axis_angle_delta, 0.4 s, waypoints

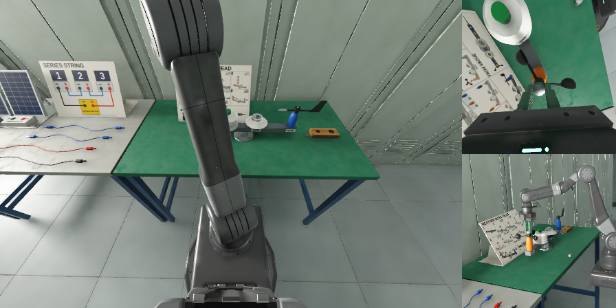R 543 171 195, 0 0 -100, -92 39 0, 24. Base. Head 0 50. Camera -92 1 588, 64 0 -77, 0 -100 0

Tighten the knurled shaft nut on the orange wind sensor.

position: 0.0 0.0 0.0; rotation: -0.08 0.11 -0.99 0.5; gripper: 3.7
base: 0.0 0.0 0.0
